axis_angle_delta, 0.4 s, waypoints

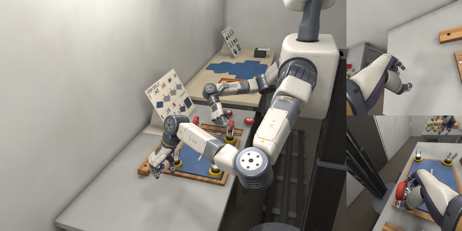R 349 -151 107, -65 -2 -76, -4 100 0, 37, tips 16 11 124, 15 82 126, 6 45 63, -10 42 56, -22 42 51. L 491 380 146, -21 -12 -97, -86 -46 25, 30, tips 15 -16 124, 15 -78 125, 6 -44 74, -10 -40 66, -21 -39 59. Base. Camera 88 1218 847, 35 -83 -44, -93 -37 -4

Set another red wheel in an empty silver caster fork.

right position: 0.0 0.0 0.0; gripper: 4.6; thumb: 0.0 -0.9 0.0; index: 0.0 0.9 0.0; middle: 0.0 0.0 0.2; ring: 0.0 0.0 0.1; little: 0.1 -0.1 0.1
left position: 0.0 0.0 0.0; gripper: 3.0; thumb: 0.0 0.0 0.0; index: 0.0 0.0 0.0; middle: 0.0 0.0 0.0; ring: 0.0 0.0 0.0; little: 0.0 0.0 0.0
